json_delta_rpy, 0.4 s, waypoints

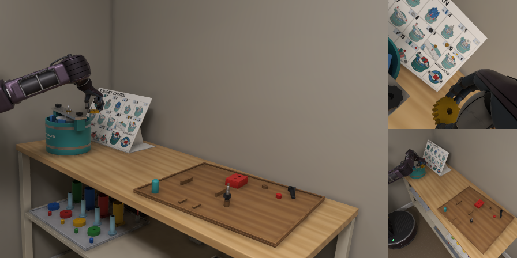R 542 -1 229, 0 -2 -100, 99 12 0, 34, tips 12 16 104, 20 62 105, 5 63 105, -9 36 47, -18 35 43. Base. Camera -224 -1504 547, 66 72 -22, 75 -66 7

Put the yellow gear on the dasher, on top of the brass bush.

{"arm": {"position": {"x": -21.6, "y": 126.2, "z": 40.0}, "rotation": {"roll": -0.1, "pitch": 0.2, "yaw": 7.9}, "grip": 0.25, "thumb": {"thumb_x": 1.0, "thumb_y": 15.0, "thumb_z": -3.0}, "index": {"index_x": -1.0, "index_y": -7.0, "index_z": -1.0}, "middle": {"middle_x": 0.0, "middle_y": -7.0, "middle_z": -2.0}, "ring": {"ring_x": 0.5, "ring_y": -1.3, "ring_z": 0.3}, "little": {"little_x": 0.6, "little_y": -0.9, "little_z": 0.9}}, "base": {"forward": 0.0, "left": 0.1, "turn_left": 0.0}}
